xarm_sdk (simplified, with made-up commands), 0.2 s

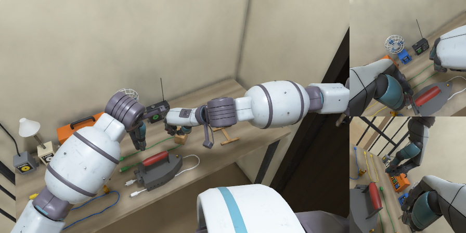R 559 253 231, 32 13 -94, 41 88 26, 3, tips 21 43 153, 34 67 154, 9 68 154. L 498 383 243, -21 -9 -97, -92 -33 23, 0, tips 21 -50 153, 30 -65 155, 6 -63 154. Camera -22 262 927, 69 -1 -73, -8 -100 -6
right.set_servo_cartesian([559.4, 253.4, 230.6, 164.4, 13.1, 151.5])
right.set_gripper_position(23)
right.move_thumb(21.1, 43.5, 152.7)
right.move_index(34.1, 66.6, 154.3)
right.move_middle(9.0, 67.6, 154.1)
left.set_servo_cartesian([498.1, 383.2, 243.2, 166.6, -0.9, -70.2])
left.set_gripper_position(0)
left.move_thumb(21.1, -49.9, 152.9)
left.move_index(30.1, -64.6, 154.8)
left.move_middle(6.3, -62.9, 153.8)

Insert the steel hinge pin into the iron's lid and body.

right.set_servo_cartesian([516.7, 264.9, 227.7, 152.8, 20.1, 146.6])
right.set_gripper_position(0)
right.move_thumb(22.1, 55.6, 149.1)
right.move_index(32.3, 60.2, 151.9)
right.move_middle(8.4, 62.4, 151.9)
left.set_servo_cartesian([501.3, 371.3, 203.7, 165.3, -0.2, -68.0])
left.move_thumb(21.4, -52.7, 152.1)
left.move_index(30.2, -62.2, 153.6)
left.move_middle(6.3, -63.1, 153.7)
